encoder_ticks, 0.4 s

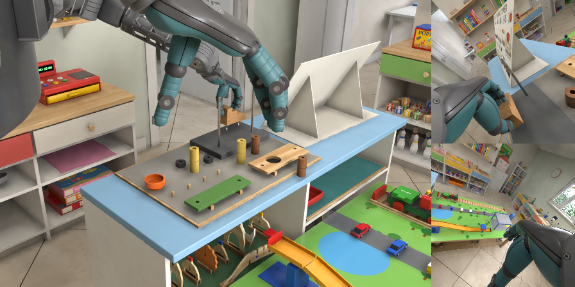R joints 36 124 -13 133 108 -58 34, 388 -361 485, 0 0 -100, 100 0 0, 96, tips 15 -12 123, 21 106 124, 4 106 125, -13 107 122. L joints 33 82 -59 94 41 -48 75, 498 584 102, 0 0 -100, -76 -65 0, 39, tips 15 -20 124, 24 -73 125, 6 -73 125, -11 -43 56. Torso joints 488. Base. Camera 351 -829 682, 7 89 -44, 100 -7 1
2455,3456,1902,3559,3282,1387,2434,96,15,-12,123,21,106,124,4,106,125,-13,107,122,2424,2980,1378,3118,2515,1503,2902,39,15,-20,124,24,-73,125,6,-73,125,-11,-43,56,488,0,0,2048

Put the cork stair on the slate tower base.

2454,3455,1902,3559,3282,1387,2434,96,15,-12,123,21,106,124,4,106,125,-13,107,122,2413,2965,1373,3106,2477,1513,2927,24,18,-54,113,22,-55,121,6,-56,119,-11,-43,56,488,0,0,2048
